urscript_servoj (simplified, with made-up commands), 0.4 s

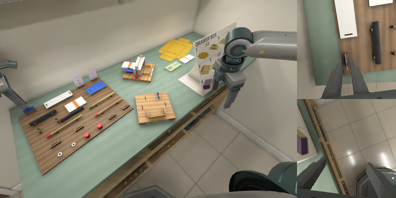R joints 110 72 -112 128 -93 94 -30, 444 -434 125, -2 -21 -98, -100 9 0, 100. L joints 101 54 -115 80 -81 76 -36, 662 467 72, 0 0 -100, -86 -50 0, 19. Torso joints 654. Base. Camera 130 -19 576, 63 -16 -76, -24 -97 0
right: servoj([1.9258, 1.2532, -1.9626, 2.2425, -1.6261, 1.6418, -0.5157])
right: rq_move(56)
left: servoj([1.7635, 0.9386, -1.9993, 1.3931, -1.4095, 1.3237, -0.6322])
left: rq_move(217)
set_torso([0.654])
set_base([0.000, 0.000, 0.0000])

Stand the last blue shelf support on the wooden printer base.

left: servoj([1.7158, 0.9348, -2.0010, 1.3881, -1.4271, 1.2760, -0.6286])
set_base([0.000, 0.000, 0.0001])
